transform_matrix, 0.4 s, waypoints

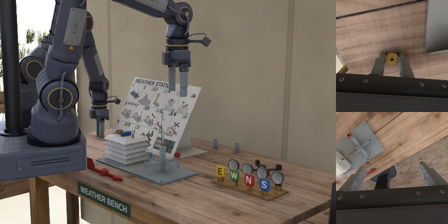R 401 -299 315, 0 0 -100, -21 -98 0, 110. L 423 456 13, 0 0 -100, 0 -100 0, 26. Base. Camera -310 -1598 533, 45 87 -19, 89 -46 0
right matrix: 0.978 -0.207 0.000 0.401 -0.207 -0.978 -0.004 -0.299 0.001 0.004 -1.000 0.315; gripper: 0.110
left matrix: 1.000 0.002 0.000 0.423 0.002 -1.000 0.001 0.456 0.000 -0.001 -1.000 0.013; gripper: 0.026
base: 0.000 0.000 0.000

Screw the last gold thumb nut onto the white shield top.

left matrix: 0.995 0.096 -0.001 0.421 0.096 -0.995 0.000 0.431 -0.001 -0.001 -1.000 0.052; gripper: 0.000
